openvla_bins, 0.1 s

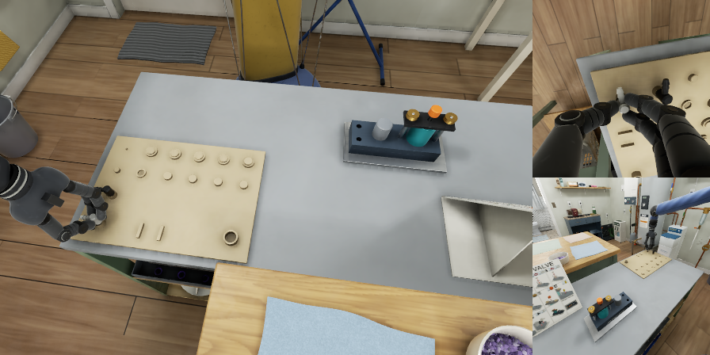R -397 92 704, 22 44 87, 34 -87 35, 5, tips 0 -14 176, 15 13 178, -15 13 178. Base. Camera 704, -2 -48 -88

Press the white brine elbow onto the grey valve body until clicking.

128 126 124 128 128 128 0 128 128 128 128 127 127 128 128 128 128 128 128
